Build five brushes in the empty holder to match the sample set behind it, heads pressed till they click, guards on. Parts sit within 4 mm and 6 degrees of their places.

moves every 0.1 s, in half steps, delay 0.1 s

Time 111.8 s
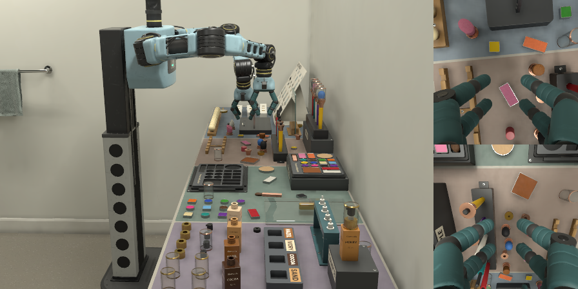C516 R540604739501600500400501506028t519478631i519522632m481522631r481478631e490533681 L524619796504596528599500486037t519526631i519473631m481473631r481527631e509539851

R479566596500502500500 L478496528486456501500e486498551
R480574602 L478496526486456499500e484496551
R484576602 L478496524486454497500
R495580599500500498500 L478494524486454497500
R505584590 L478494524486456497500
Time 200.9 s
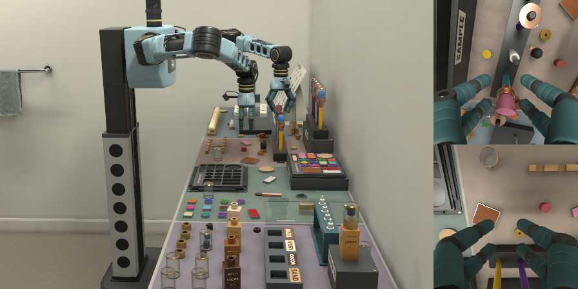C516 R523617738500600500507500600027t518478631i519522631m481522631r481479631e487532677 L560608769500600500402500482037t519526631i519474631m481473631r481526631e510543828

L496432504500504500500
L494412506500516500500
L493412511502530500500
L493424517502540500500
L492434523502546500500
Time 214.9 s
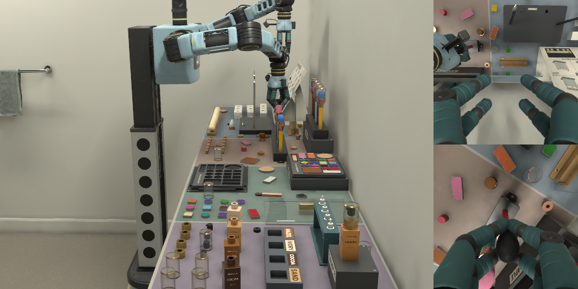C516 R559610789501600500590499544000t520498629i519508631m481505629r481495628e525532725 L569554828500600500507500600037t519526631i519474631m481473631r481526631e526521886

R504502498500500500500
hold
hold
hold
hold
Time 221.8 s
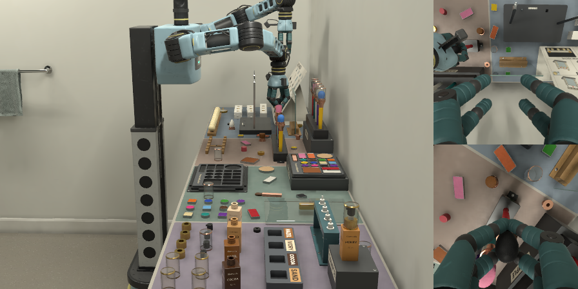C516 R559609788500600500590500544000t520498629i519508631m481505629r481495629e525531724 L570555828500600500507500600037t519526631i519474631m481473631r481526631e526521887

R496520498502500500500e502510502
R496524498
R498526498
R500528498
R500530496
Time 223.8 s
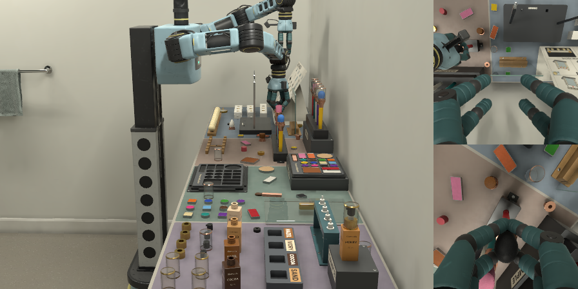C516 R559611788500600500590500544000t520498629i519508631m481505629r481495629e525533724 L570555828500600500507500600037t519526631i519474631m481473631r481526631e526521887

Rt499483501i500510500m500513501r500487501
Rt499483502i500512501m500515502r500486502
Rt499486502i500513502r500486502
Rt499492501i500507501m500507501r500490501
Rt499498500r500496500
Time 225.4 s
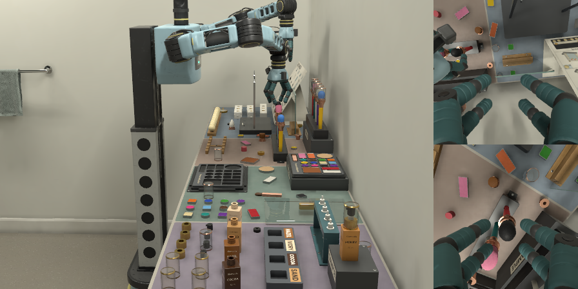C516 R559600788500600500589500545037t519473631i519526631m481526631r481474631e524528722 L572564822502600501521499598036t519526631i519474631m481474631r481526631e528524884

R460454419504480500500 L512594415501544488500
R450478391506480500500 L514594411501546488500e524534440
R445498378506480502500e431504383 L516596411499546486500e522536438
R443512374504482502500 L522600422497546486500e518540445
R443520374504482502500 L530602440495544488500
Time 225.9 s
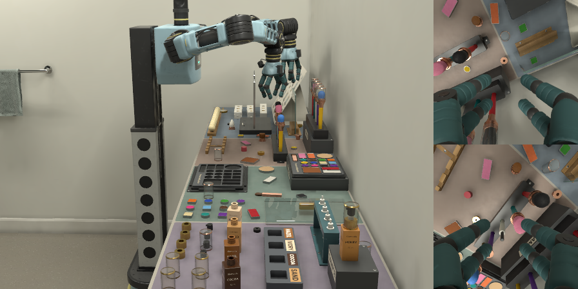C516 R551593768501600504582497557038t519473631i519527631m481527631r481473631e514524703 L576585804510599500552495585036t519526631i519474631m481474631r481525631e534531873

R443526376502484502500 L535606463493544488500
R445530378500484502500 L539608485493544490500
R445534378498484502500 L536600503493540492500
R445536378498484502500 L531584516494534494500
R447538377498486500500 L519554517496522496500
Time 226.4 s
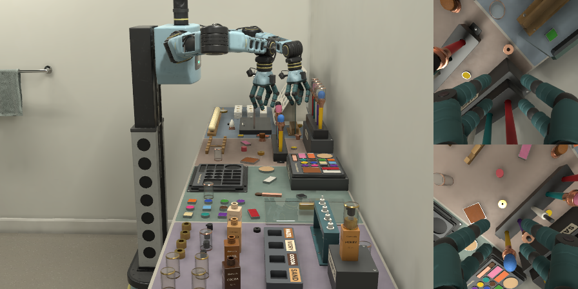C516 R539599741500600506574496567038t519473631i519527631m481527631r481473631e493531682 L584607798515599492576494565036t519526631i519474631m481474631r481525631e536543867

R447538379496486498500
R447540379494486496500
R447540377492484497500
R447542377490484497500
R447542377490484495500e386544504
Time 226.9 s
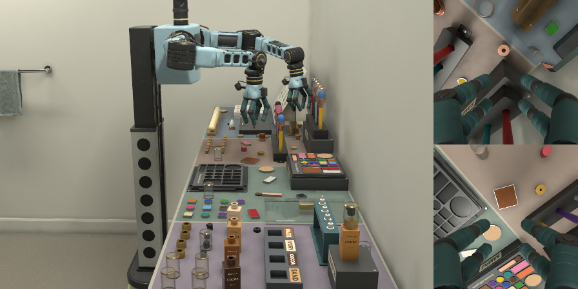C516 R528608712502600504565496575038t519473631i519527631m481527631r481473631e461543672 L586612799515598490580494560036t519526631i519474631m481474631r481525631e535547868

R447540379487484493500e389544512
R447540379487484491500
R447538379487484489500
R445538378487484489500
R445536376485484487500e410522537
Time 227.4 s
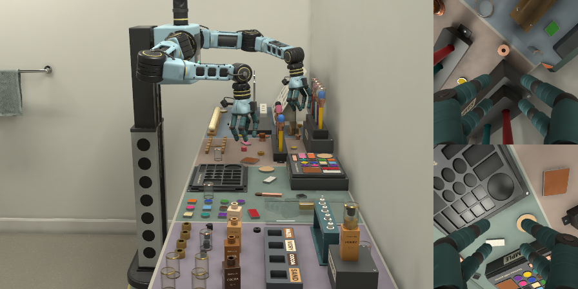C516 R517616686510599497556497583038t519473631i519527631m481527631r481473631e437551676 L586612799515598490580494560036t519526631i519474631m481474631r481525631e535547868

R443534376485484487500e421518538
R441530376485484485500e429516539
R439526376487484485500e440510536
R437522376487482485500e450510534
R437520376487482485500e462510529
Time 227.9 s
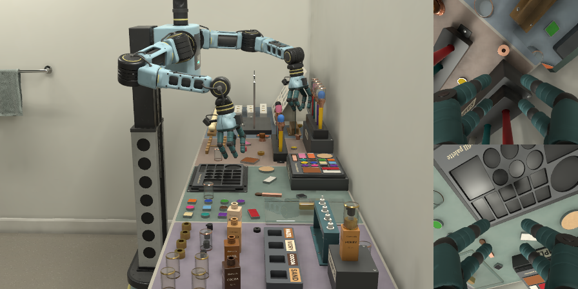C516 R507622662520598492546498589038t519473631i519527631m481527631r481473631e424554683 L586612799515598490580494560036t519526631i519474631m481474631r481525631e535547868

R433516376489484487500e470510524
R433512378491484487500e481512517
R438506392493486488500e493512509
R448502412495488490500e500510502
R464500444e504504498
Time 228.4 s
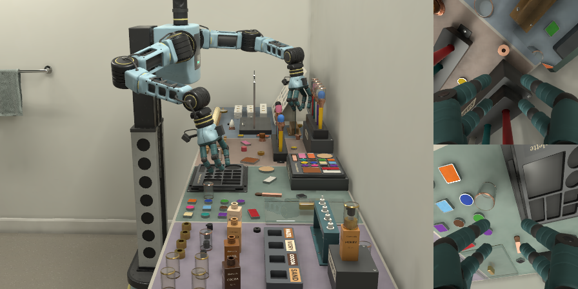C516 R495625637531595490534499594038t519473631i519527631m481527631r481473631e418557688 L586612799515598490580494560036t519526631i519474631m481474631r481525631e535547868

R480500473e504502498
Re502502500
hold
hold
hold
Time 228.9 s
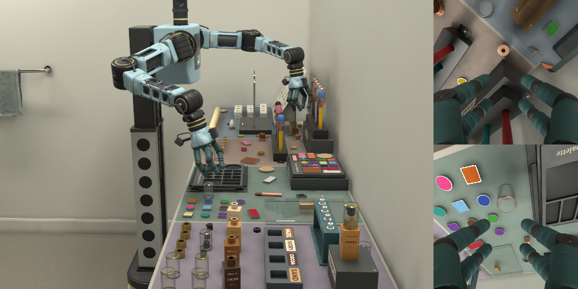C516 R491625631533594489532499595038t519473631i519527631m481527631r481473631e418558688 L586612799515598490580494560036t519526631i519474631m481474631r481525631e535547868

hold
hold
R498496504 L500498504
hold
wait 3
L496526504
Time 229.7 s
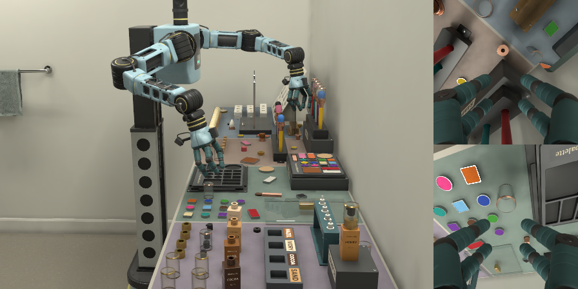C516 R491625632533594489532499595038t519473631i519527631m481527631r481473631e418558688 L586612799515598490580494560036t519526631i519474631m481474631r481525631e535547868

L496552504
L496576504e499530488
L498584504
L498586504
L498582502
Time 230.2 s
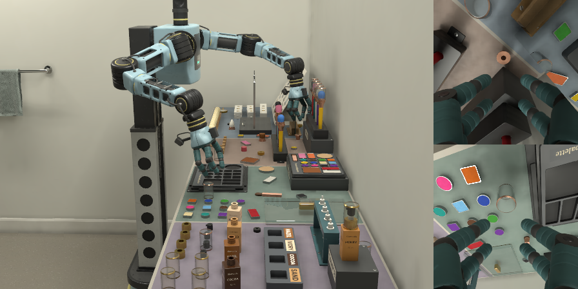C516 R491625632533594489532499595038t519473631i519527631m481527631r481473631e418558688 L586627800515598490580494560036t519526631i519474631m481474631r481525631e535553866

L496572502500500498500
L498560502
L496552502
L498544502
L498530502
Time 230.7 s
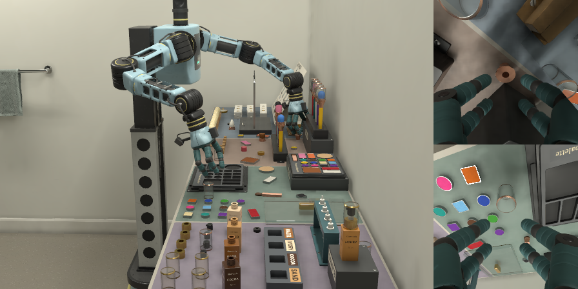C516 R491625632533594489532499595038t519473631i519527631m481527631r481473631e418558688 L586640800515598490580493560036t519526631i519474631m481474631r481525631e534560863

hold
hold
Lt500495500i500505500m500505500r500496500
hold
Li500505500m500505500r500496500
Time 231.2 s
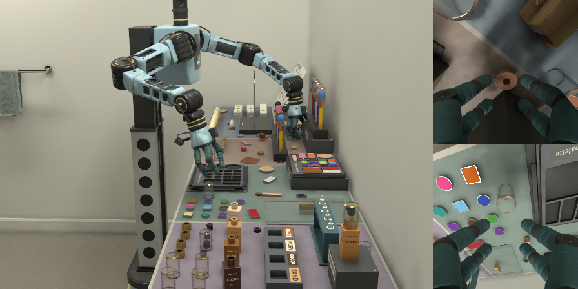C516 R491625632533594489532499595038t519473631i519527631m481527631r481473631e418558688 L586643800516598490580493560032t519524631i519476631m481476631r481524631e533561862

Li500504499m500504499r500497499
Lt500495499i500509498m500509498r500491498
Lt500492497i500512496m500512496r500488496
Lt500495498i500507498m500506498r500493498
Lt500495499i500507498m500503499r500495499
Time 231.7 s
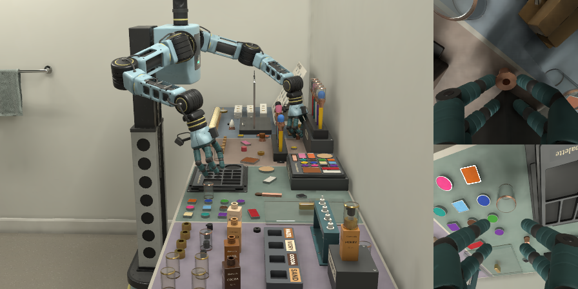C516 R492625632533594489532499595038t519473631i519527631m481527631r481473631e418558688 L586643800516598490580493560024t519520630i519481631m481486629r481517630e533561862

Lr500497500
Lt500495499i500508498
Lr500496499
Lt500496499i500507498m500501500r500496499
Li500506498m500499500r500497499
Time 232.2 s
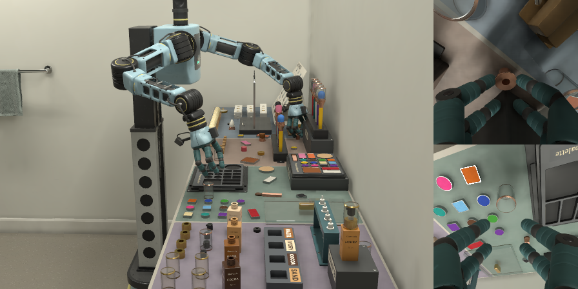C516 R491625632533594489532499595038t519473631i519527631m481527631r481473631e418558688 L586642800516598490580493560024t519520631i519480631m481486629r481518630e533561862

L498480502t500498500i500504499m500498501r500499500
L498444502m500498501
L498406502i500503499r500500499e510448523
L498378502t500498499r500500499e512434523
L498374502500502500500i500502500m500498500r500501500
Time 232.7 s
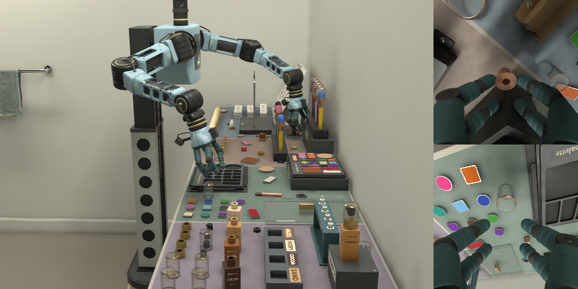C516 R492625632533594489532499595038t519473631i519527631m481527631r481473631e418558688 L586632800516598490580493560025t519521631i519480631m481484630r481519630e534558865

L496384500500506500500t500499499
L486398495500512500500t500497499i500504499m500501499r500497500
L469404482502522498500t500495498i500509497m500505498r500493498
L451406461502530496500t500493498i500511496m500508497r500491497
L442408440502534496500m500507498
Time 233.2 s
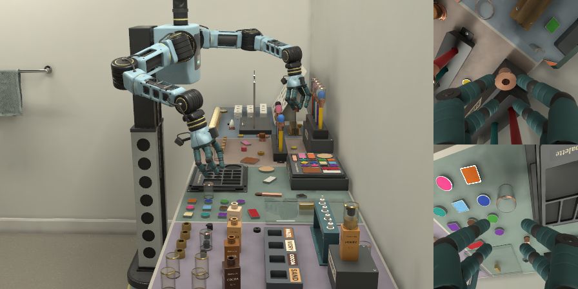C516 R492625632533594489532499595038t519473631i519527631m481527631r481473631e418558688 L582607797516598489586492551024t519520630i519480631m481486629r481514629e535544869

L440416418502538498500i500510497m500504499r500496499e505456454
L445430398502540500500t500495499i500508498m500500501r500500501
L452450385504542500500t500497500i500505499m500496502r500503502
L455472377502544502500t500498500i500504499m500495502r500505502
L453498377502544502500
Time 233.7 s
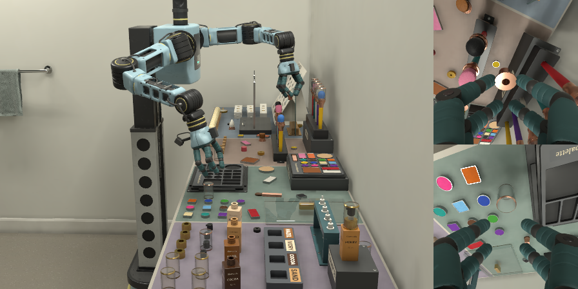C516 R491625631533594489532499595038t519473631i519527631m481527631r481473631e418558688 L572594777514598487596490526024t519520631i519480631m481488629r481512629e536538859

L447522381500544502500t500498500i500503499m500496501r500504501
L443542398498540502500r500503501
L440550422496532502500t500499500i500502500m500497501r500503501
L452544451496522502500e487522463
L470526478i500502500r500502500
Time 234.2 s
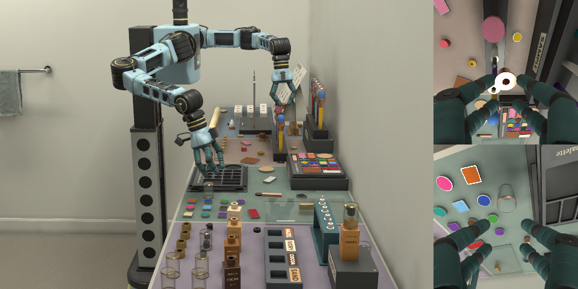C516 R491625631533594489532499595038t519473631i519527631m481527631r481473631e418558688 L560600754507598484600492497025t519521631i519480631m481483630r481517631e533542838

Lm500498500
Li500502499
Lr500501500
hold
L498500504
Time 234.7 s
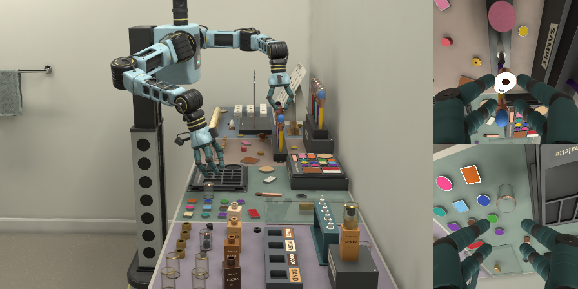C516 R491625632533594489532499595038t519473631i519527631m481527631r481473631e418558688 L558602752506598483600493494025t519521631i519479631m481481631r481519631e532543836

L497504514498500498500i500503500m500501500r500499500
L496508522t500498499i500504499
L495516520m500503499r500498499
L495524514m500502500r500499500
L496536506
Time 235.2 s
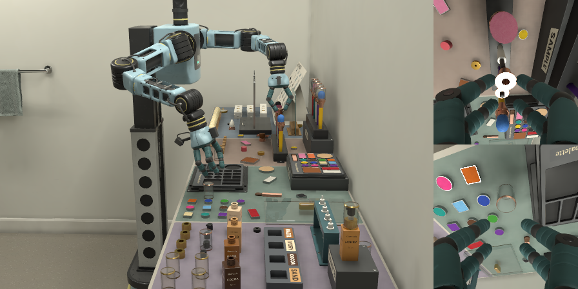C516 R491625632533594489532499595038t519473631i519527631m481527631r481473631e418558688 L558604755507598482599492494025t519521631i519480631m481483630r481518630e533544839

L498542502t500496500i500505499m500502500r500497500
L498542502t500496499
L496540502t500497499i500504499r500498499
L496526502t500500499i500501500m500499500r500501500
L498512502t500502500i500499500m500498500r500503500
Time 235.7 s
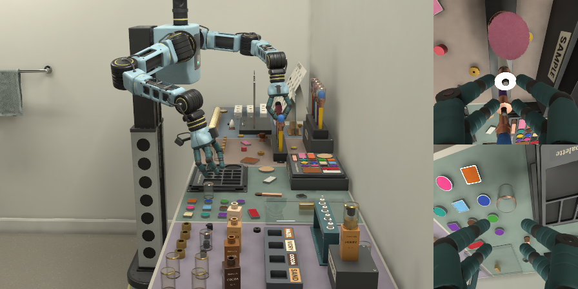C516 R491625631533594489532499595038t519473631i519527631m481527631r481473631e418558688 L558613755507598482600492494025t519520631i519480631m481485630r481515630e533549839

Lt500504500i500497500m500495500r500506501
L498500502t500505500i500495499m500494500r500507500
Lm500493500r500507500
Li500497500m500494500r500505500
Lm500495501r500504501
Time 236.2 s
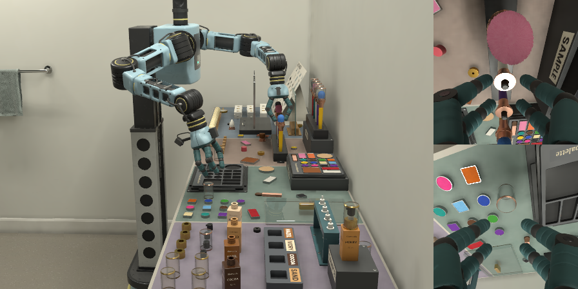C516 R491625631533594489532499595038t519473631i519527631m481527631r481473631e418558688 L558614755507598482600492494034t519526631i519475631m481478630r481523630e533549839

hold
hold
R496524504498500500500
R492548507
R492560507
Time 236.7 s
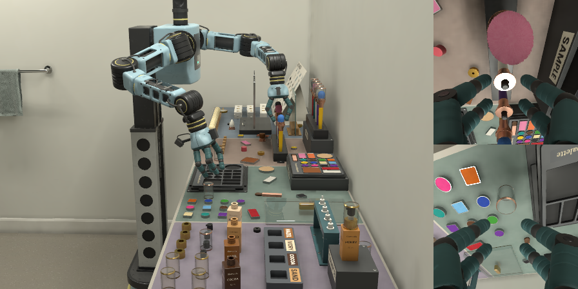C516 R491627632532594489532500595038t519473631i519527631m481527631r481473631e418558688 L558614755507598482600492494036t519526631i519474631m481474631r481526631e533549839

R494556504
R498536504
hold
hold
Rt500505500i500495500m500495500r500505500
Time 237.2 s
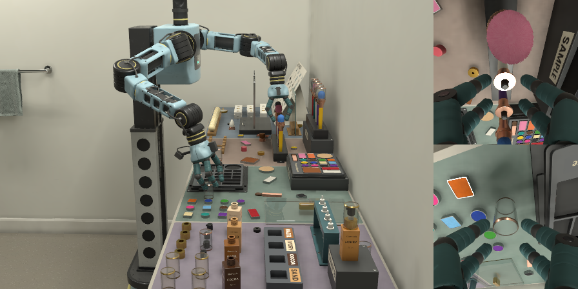C516 R491636632532594489532500595038t519473631i519527631m481527631r481473631e419560688 L558614755507598482600492494036t519526631i519474631m481474631r481526631e533549839

hold
Rt500505500i500495500r500505500
Rt500504499i500494499m500494499r500506499
Rt500508497i500487496m500488496r500512496
R498498502t500511496i500483494m500484494r500516494
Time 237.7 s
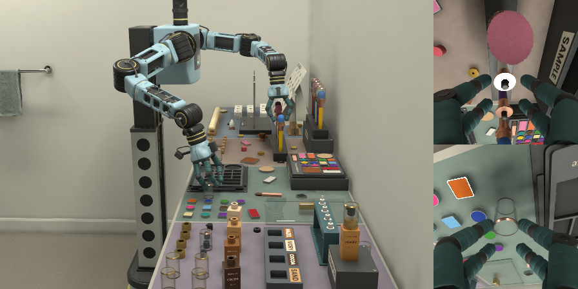C516 R491636632532594489532500595027t519478631i519522631m481519630r481481630e419560688 L558614755507598482600492494036t519526631i519474631m481474631r481526631e533549839

Rt500508498i500486496m500490497r500510497
Rt500506499i500488497m500497500r500503500
Rt500504499i500491498m500504502r500496502
Rt500504499i500494498m500506502r500494502
Rt500503500i500495499m500507502r500494502
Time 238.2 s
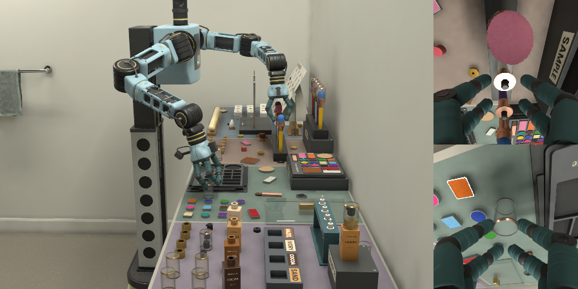C516 R491636632532594489532500595027t519478631i519521631m481511628r481489628e419560688 L558614755507598482600492494036t519526631i519474631m481474631r481526631e533549839

R498482502t500502500i500497499m500506502r500494502 L496480506t500499500i500503499m500503499r500497499
R500456504m500505502r500495502 L495444512t500496499i500508498m500508498r500492498e505468516
R509432519500500504500i500497499r500496501e490484503 L492412527500494500500t500499500i500502499m500502499r500498499e510450527
R527422544501502508500t500502500m500503501e494480498 L489392543502482502500t500496500i500506499m500506499r500494499e511440541
R545426571501502510500i500498499r500498500e501480492 L485394565504474504500t500501501i500499501m500500501r500500501e512442555
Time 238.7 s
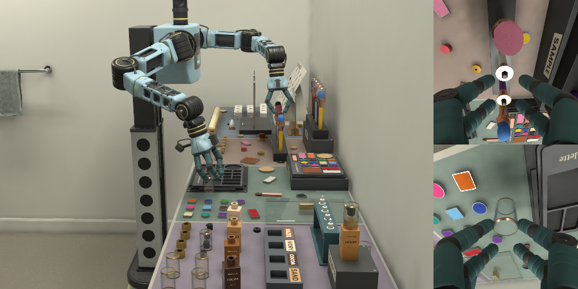C516 R492629634531594489533500595028t519478631i519522631m481518630r481482630e418558688 L557604758507598482600492496029t519524630i519479630m481478630r481521630e534545841

R559434590503502514500e511476485 L482400588504468506500t500497499i500505499m500505499r500495499
R564442604503500514500t500501499i500498500e523478478 L482414606506468506500t500499500i500500501m500500501r500500501
R566448610503500514500e532482474 L479428620507470508500t500496499i500505499m500505499r500495499
R566452614503500514500e540484469 L477438626507470510500t500500501i500497501m500497501r500503501
R564456616503502512500t500502500i500496499e552488466 L473446630507472510500
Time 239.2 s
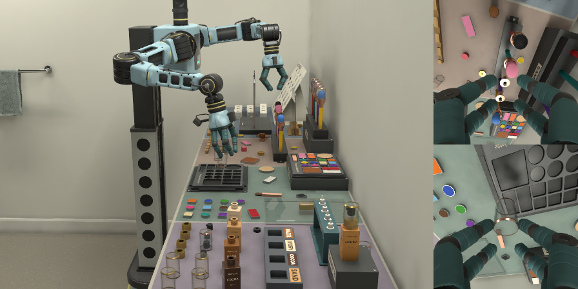C516 R504616653522597489534503594029t519478631i519523631m481520631r481480630e420553685 L553585778508599487598495518023t519521630i519482630m481482630r481518630e536534858

R563462620501502512500t500504499i500493498m500496499r500504499e562488463 L471454632507472512500
R563464620501500512500t500505499i500492498m500495498r500505499 L470460635507472512500
R561466622503500510500m500496499 L468466635507472512500
R559466622503500508500t500503500i500495499m500499500r500501500 L468470637507470512500
R555468624503500508500i500496499m500502500r500499500 L466476637505470512500
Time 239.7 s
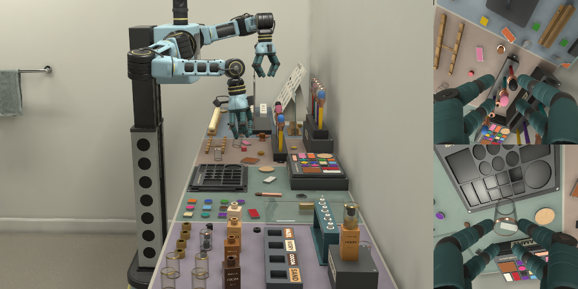C516 R520607681512599490534505594027t519478631i519522631m481516630r481484630e437549676 L547575809503600492592501540028t519522631i519478631m481479631r481521631e528530888

R555468624500500506500t500502500m500503501r500497501 L462480637505468512500
R553470626500500504500i500497500 L460486637505468512500e421506606
R551472627500500504500m500502501r500497501 L460490637505468512500
R547472627t500502499 L460496639505466512500
R545472629500500500500i500497499 L460502637503464512500
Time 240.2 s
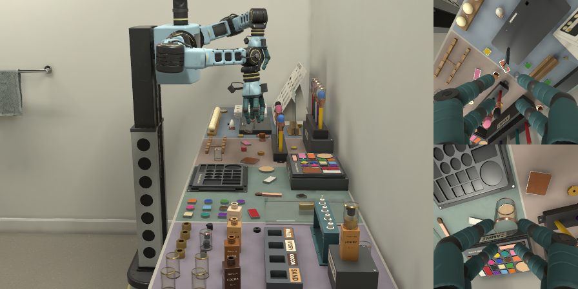C516 R530602705508599489534507594028t519478631i519523632m481519631r481481631e457544672 L540572835498600493581506559028t519522631i519478631m481478631r481521631e515531906

R543474629m500501500e632462525 L458508637503464512500
R542476631500500496500t500501500e631458537 L458516637503464510500
R539474630502500494500m500501500r500499500e626456551 L458522635503462510500
R537476630501500492500 L460530635503460508500
R535476630501500490500 L463538631502460506500
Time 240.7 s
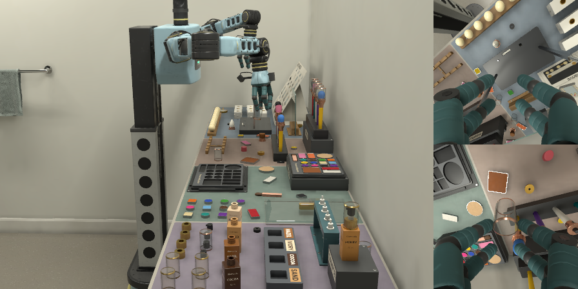C516 R541596736511599488535507593029t519478631i519522631m481520631r481480631e491534680 L531576867493599492559511580028t519522631i519478631m481478631r481521631e484539925

R536478632501498488500i500498500 L467546631504460504500
R534478632501498486500 L473556626506460502500
R532478632501498484500e591472598 L481564624508462499500e402520497
R530476632501498482500 L491572619510464495500
R530476632501496480500 L502580614510468493500
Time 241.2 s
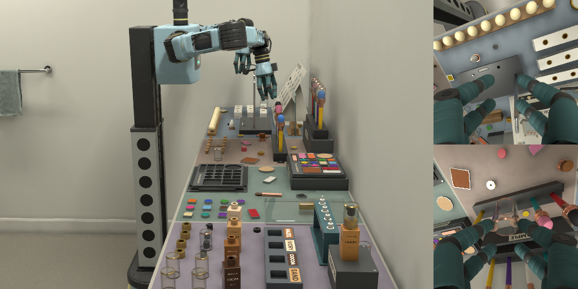C516 R547592762519597487535506594029t519478631i519523632m481520631r481480631e509529695 L526586891494600493536509593028t519522631i519478631m481478631r481522631e463543927

R527478624503496480500 L509580602511472491500
R524480609503496482500 L512574581511478491500
R518486577503496486500 L510554553510486493500
R509490541 L504530528
hold
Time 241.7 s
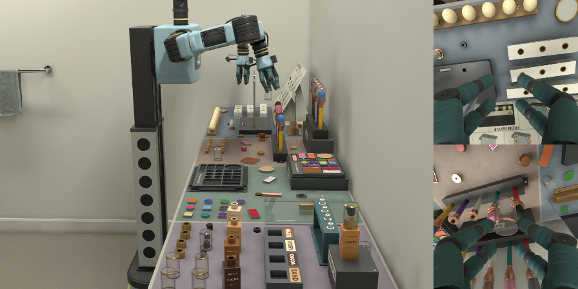C516 R553588785531594488533502594029t519478631i519523632m481520631r481480631e521525716 L529601910499600498520502598028t519522631i519478631m481478631r481522631e454544926

L498502500
R500498498502500498500
hold
hold
R498500498
